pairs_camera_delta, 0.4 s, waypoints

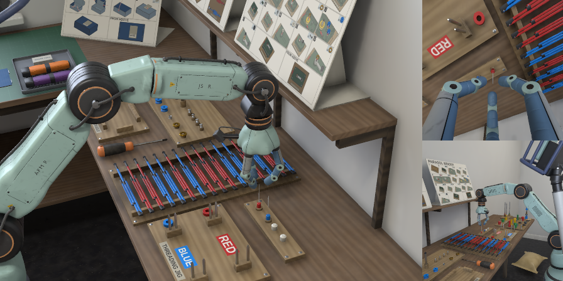R 111 90 1466, 4 85 52, 62 -44 65, 25, tips 0 -20 146, 18 10 146, -18 10 146. Base. Camera 952, -4 -85 -53

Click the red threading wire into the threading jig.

position x=+2 y=+41 z=+26 rotation rx=+0.0 ry=-0.5 rz=-0.2 grip=-25 thumb thumb_x=+0 thumb_y=+12 thumb_z=-5 index index_x=-15 index_y=-8 index_z=-7 middle middle_x=+15 middle_y=-8 middle_z=-7 | base forward=+0 left=+0 turn_left=+0.0
